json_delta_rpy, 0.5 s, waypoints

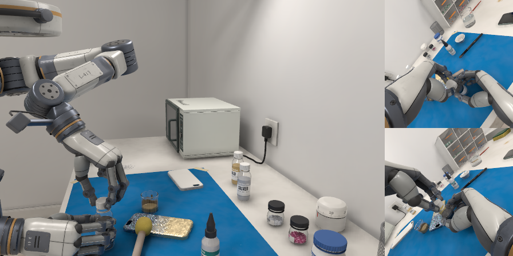R 418 120 56, 9 96 -25, 100 -9 3, 28, tips 16 25 124, 20 67 125, 4 68 125, -12 65 121, -28 64 109. L 416 123 102, 4 0 -100, -93 -37 -3, 17, tips 15 -32 124, 25 -63 125, 5 -64 125, -10 -43 56, -22 -42 51. Camera 841 -260 370, -49 84 -22, 86 50 0

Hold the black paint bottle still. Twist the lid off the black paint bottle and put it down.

{"right": {"position": {"x": 0.0, "y": -0.5, "z": -1.2}, "rotation": {"roll": 0.0, "pitch": 0.2, "yaw": -0.1}, "grip": 0.13, "thumb": {"thumb_x": 1.0, "thumb_y": 31.1, "thumb_z": -11.0}, "index": {"index_x": -0.3, "index_y": -18.6, "index_z": -6.0}, "middle": {"middle_x": 0.2, "middle_y": -7.3, "middle_z": -2.7}, "ring": {"ring_x": 0.2, "ring_y": -4.6, "ring_z": -1.5}, "little": {"little_x": 0.1, "little_y": 0.3, "little_z": 0.0}}, "left": {"position": {"x": 0.4, "y": 0.0, "z": 2.4}, "rotation": {"roll": 0.4, "pitch": 0.2, "yaw": 58.0}, "grip": 0.02, "thumb": {"thumb_x": 4.0, "thumb_y": -28.0, "thumb_z": -12.0}, "index": {"index_x": -4.0, "index_y": 17.0, "index_z": -7.0}, "middle": {"middle_x": 1.0, "middle_y": 16.0, "middle_z": -8.0}, "ring": {"ring_x": -0.5, "ring_y": 0.4, "ring_z": -0.4}, "little": {"little_x": 0.5, "little_y": 0.4, "little_z": 0.3}}}
